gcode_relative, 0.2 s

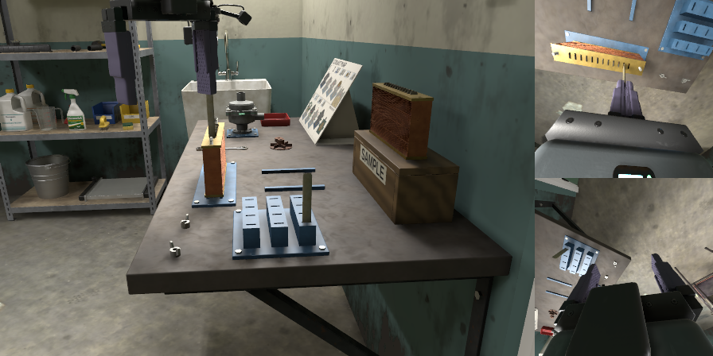R 463 2 315, 0 0 -100, 0 -100 0, 94. L 98 315 273, 0 0 -100, 77 -64 0, 2. Base. Camera 903 -254 374, -69 64 -33, 68 73 -2

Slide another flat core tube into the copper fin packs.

T2 G91 G1 X0.2 Y0.4 Z-14.5 A0.0 B0.0 C0.0 S4.1
